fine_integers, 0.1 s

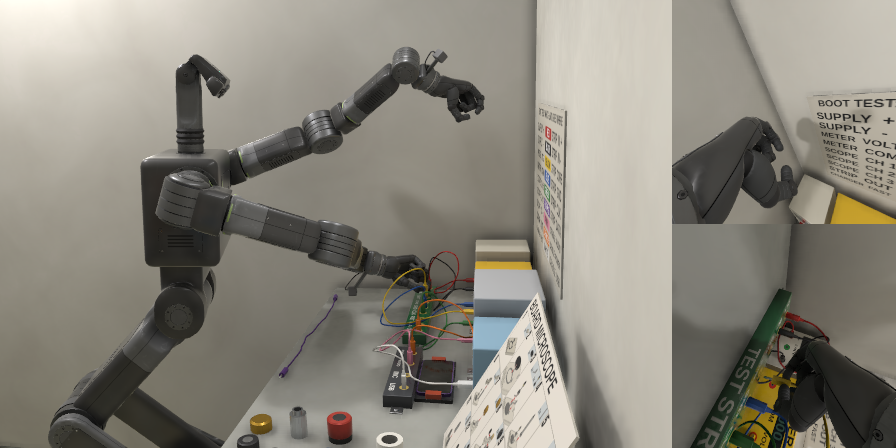R 598 60 814, 72 -55 -42, 61 79 -1, 1, tips 17 35 105, 19 57 107, 6 45 62, -10 43 56, -22 42 50. L 724 60 1259, 42 -15 -90, -81 -50 -30, 12, tips 17 -28 106, 17 -67 108, 6 -43 74, -10 -40 66, -22 -39 59. Base. Camera 269 -1490 1339, 6 98 -21, 100 -7 -5
59848,5968,81448,6491,19234,-4230,58,1653,3545,10530,1857,5692,10699,623,4513,6219,-1040,4284,5554,-2202,4188,5043,72384,5989,125874,-25569,15229,-6832,1234,1704,-2766,10637,1726,-6681,10767,624,-4319,7423,-971,-4027,6625,-2156,-3933,5923,0,0,0

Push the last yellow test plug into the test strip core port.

59844,5946,81453,6668,19235,-3946,18,1743,4224,10217,1979,5040,10381,627,4436,6286,-1017,4242,5547,-2154,4163,5070,72376,5958,125888,-25566,15233,-6831,1219,1702,-2772,10636,1729,-6617,10797,622,-4342,7373,-972,-4029,6639,-2145,-3920,5937,-5,-6,1
